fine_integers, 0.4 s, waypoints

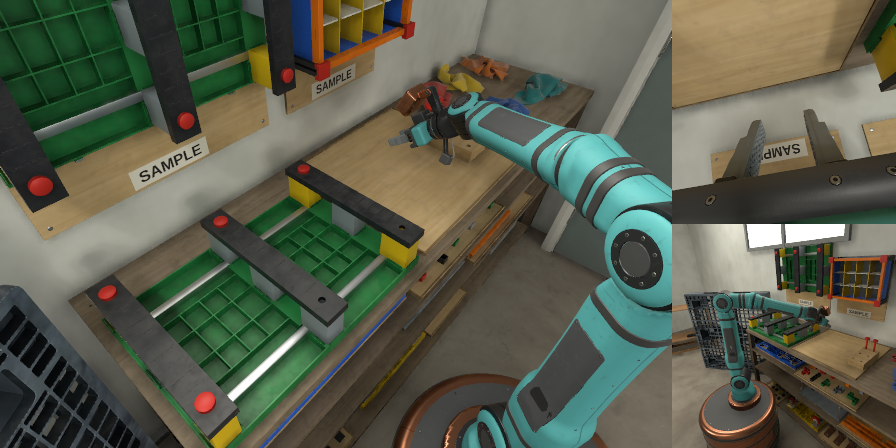R 687 -263 173, 80 9 -59, -12 99 0, 43. Camera 88 510 788, 53 -48 -70, -67 -74 1
68724,-26334,17349,-1258,22040,682,4251

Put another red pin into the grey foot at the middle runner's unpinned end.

74544,-42392,17220,-1194,21952,575,4251
